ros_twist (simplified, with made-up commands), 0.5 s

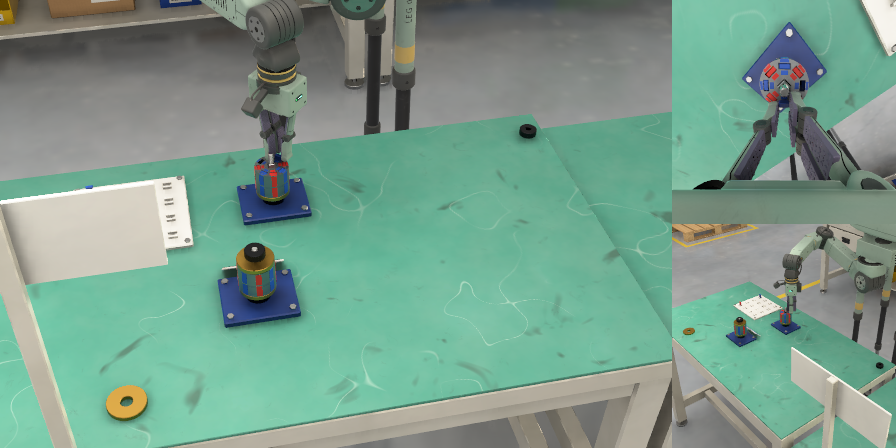R 540 -208 105, 0 -1 -100, -71 -70 0, 12. Base. Camera 1831 -388 1088, -73 16 -67, 21 98 0

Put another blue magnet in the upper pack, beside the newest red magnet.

twist: {linear: {x: 0.000, y: 0.000, z: -0.002}, angular: {x: 0.00, y: 0.00, z: -0.01}}
gripper: {position: 0.023}
cmd_vel: {linear: {x: 0.000, y: 0.000}, angular: {z: 0.000}}
